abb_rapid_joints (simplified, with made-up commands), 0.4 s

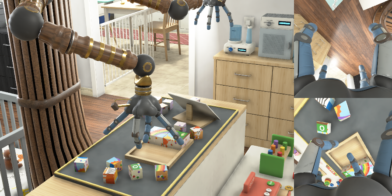R joints 64 86 -116 103 73 -71 -49, 619 -447 97, 0 -15 -99, -6 99 -15, 47, tips 0 -33 179, 146 0 158, 0 33 179, -146 0 157. L joints 14 65 60 81 -58 -113 9, 574 755 289, 0 0 -100, 0 -100 0, 195, tips 0 110 179, 110 0 179, 0 -110 179, -110 0 179. Torso joints 465. Base. Camera 1180 -1656 801, -38 85 -37, 92 39 -4
T_ROB_R: MoveAbsJ [63.9,86.3,-116.1,102.9,73.0,-71.2,-49.2], v10, fine, tool0;
T_ROB_R: g_MoveTo 46.9;
T_ROB_R: Set_thumb [0.0,-33.4,178.7];
T_ROB_R: Set_index [146.0,0.0,157.6];
T_ROB_R: Set_middle [-0.1,33.1,179.1];
T_ROB_R: Set_ring [-145.9,0.0,157.4];
T_ROB_L: MoveAbsJ [13.8,65.4,59.8,80.7,-58.2,-112.5,8.7], v10, fine, tool0;
T_ROB_L: g_MoveTo 195.4;
T_ROB_L: Set_thumb [0.0,109.7,178.8];
T_ROB_L: Set_index [109.8,0.0,178.8];
T_ROB_L: Set_middle [0.0,-109.8,178.8];
T_ROB_L: Set_ring [-109.8,0.0,178.8];
Set_torso [465.4];
Set_base [0.0,0.0,0.0];

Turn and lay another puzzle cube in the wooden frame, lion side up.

T_ROB_R: MoveAbsJ [69.9,82.4,-111.3,91.5,80.2,-70.8,-26.3], v300, fine, tool0;
T_ROB_R: Set_thumb [0.0,-34.0,178.7];
T_ROB_R: Set_index [145.5,0.0,157.7];
T_ROB_R: Set_middle [-0.1,33.7,179.0];
T_ROB_R: Set_ring [-145.2,0.0,158.1];
Set_base [0.0,0.1,0.0];
